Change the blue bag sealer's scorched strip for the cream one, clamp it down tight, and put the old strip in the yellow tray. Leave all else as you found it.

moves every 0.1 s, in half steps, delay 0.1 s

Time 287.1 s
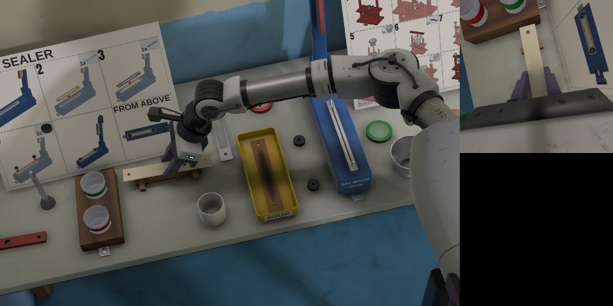C553 R428835486448585493487500599031e547771483

R537424505500538500500
R549438507500540500500
R565454509499540499500
R580474512499538499500
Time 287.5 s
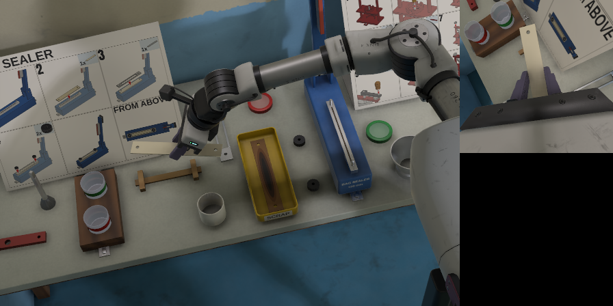C553 R437821487448585508515500599031e556756487

R590488511499538499500
R596498511500540500500
R599500511500540500500
R599502511497540500500
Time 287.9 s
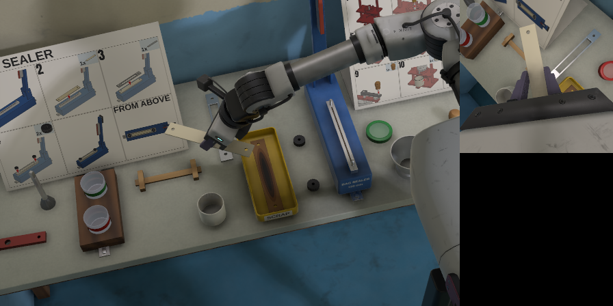C553 R456818490452585522541500591031e570747489

R599502511499540499500
R599502511499540499500e564480499
R601502511499540499500e564480497
R601500511499540499500e561480494
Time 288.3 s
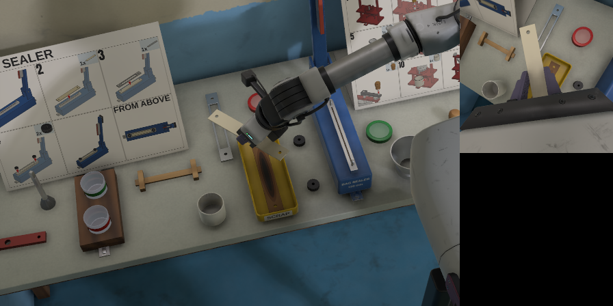C553 R479818492461585536568501573031e587742489

R601502511500540500500
R601502511500540500500
R603502510499540499500
R601500509500540497500
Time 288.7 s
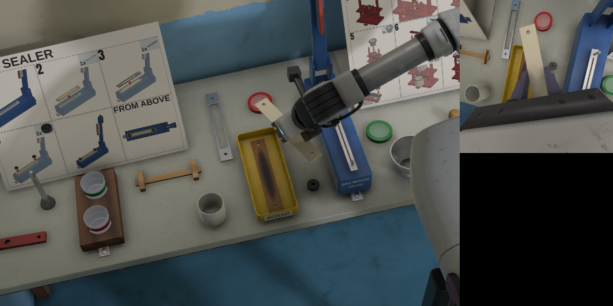C553 R498818494471585544584501554031e597740488

R601500509500540497500e555486483
R596502508499538499500e553486482
R585506508499534499500e548492484
R558516505500526500500e529506493
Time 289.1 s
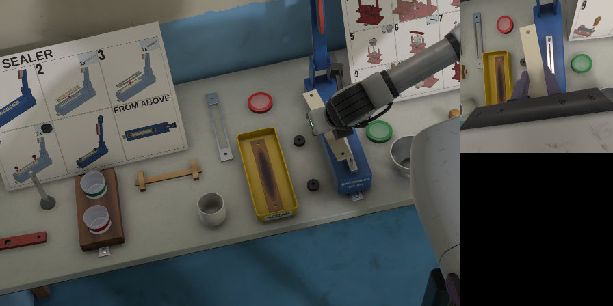C553 R518818496484585550596501529031e610738485

R530524503500516500500e508512500
R510518502
hold
hold
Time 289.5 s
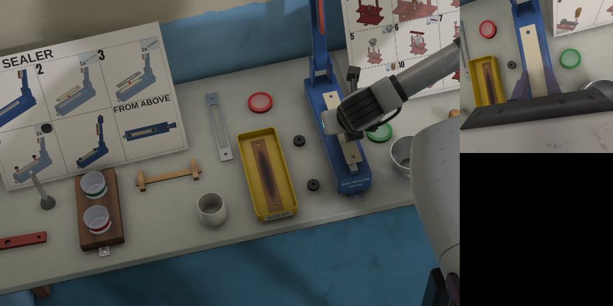C553 R524822497489585551598501519031e613740484

hold
R499504499
R499510499
R500512500
R499512501
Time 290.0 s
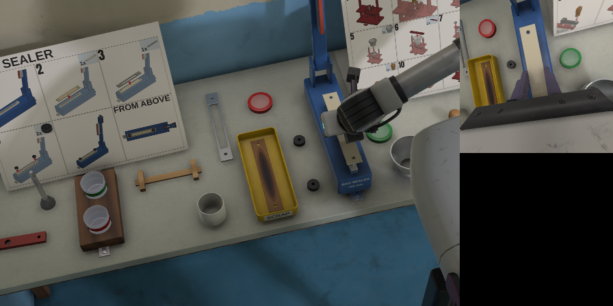C553 R524823496489585551598500519031e613740484

R500512500
R500516500
R501518501
R500518500
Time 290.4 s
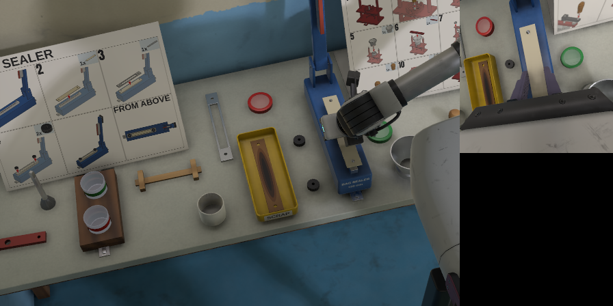C553 R524826497489585551598500520031e613742485

R500512500
hold
hold
hold
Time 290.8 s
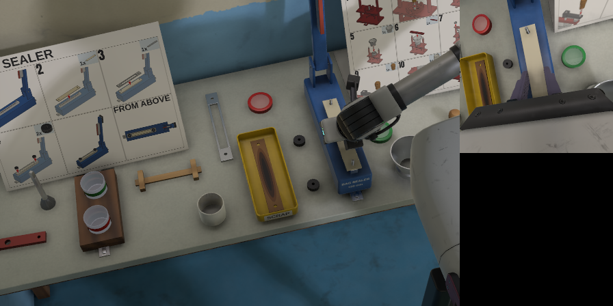C553 R524828497489585552598501520031e612744485

R500500500500500500511
hold
hold
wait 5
R500486500
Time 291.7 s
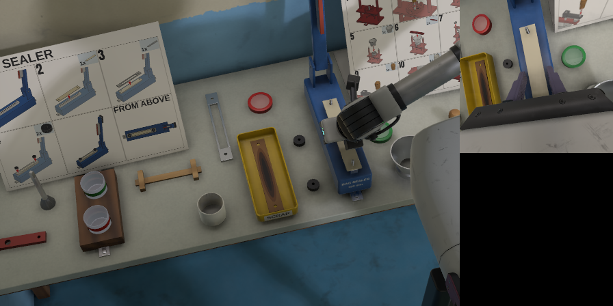C553 R524828497489585552598501520042e612744485

R494472502
R467470511
R436478522
R411490529
